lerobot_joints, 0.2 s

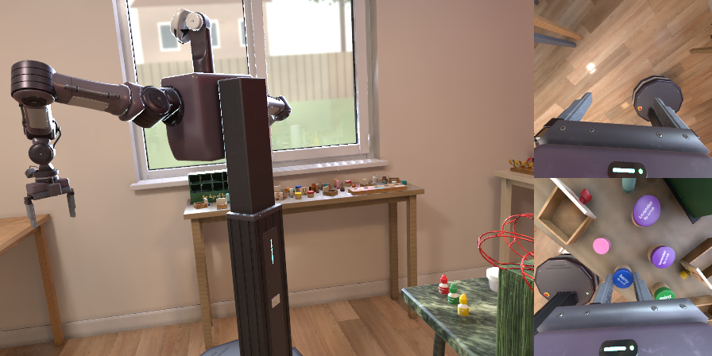R joints 42 84 -75 87 -57 -3 88, 350 -524 34, 0 0 -100, 5 -100 0, 34. L joints -24 106 7 115 -67 6 121, 372 410 189, 0 0 -100, 0 -100 0, 110. Torso joints 770. Base. Camera -892 980 481, 58 -79 -17, -81 -58 -7
{"right_j1.pos": 42.1, "right_j2.pos": 83.8, "right_j3.pos": -75.2, "right_j4.pos": 86.7, "right_j5.pos": -56.9, "right_j6.pos": -2.9, "right_j7.pos": 88.3, "right_grip.pos": 31, "left_j1.pos": -24.1, "left_j2.pos": 106.3, "left_j3.pos": 6.5, "left_j4.pos": 115.3, "left_j5.pos": -67.1, "left_j6.pos": 5.9, "left_j7.pos": 120.8, "left_grip.pos": 100, "t1.pos": 769.8, "forward.pos": 0.0, "left.pos": 0.0, "turn_left.pos": 0.0}

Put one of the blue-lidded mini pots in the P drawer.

{"right_j1.pos": 42.8, "right_j2.pos": 85.1, "right_j3.pos": -74.3, "right_j4.pos": 88.3, "right_j5.pos": -58.5, "right_j6.pos": -2.7, "right_j7.pos": 88.8, "right_grip.pos": 27, "left_j1.pos": -24.0, "left_j2.pos": 106.3, "left_j3.pos": 6.4, "left_j4.pos": 115.3, "left_j5.pos": -67.1, "left_j6.pos": 5.8, "left_j7.pos": 120.8, "left_grip.pos": 100, "t1.pos": 769.9, "forward.pos": -0.1, "left.pos": -0.2, "turn_left.pos": 0.0}
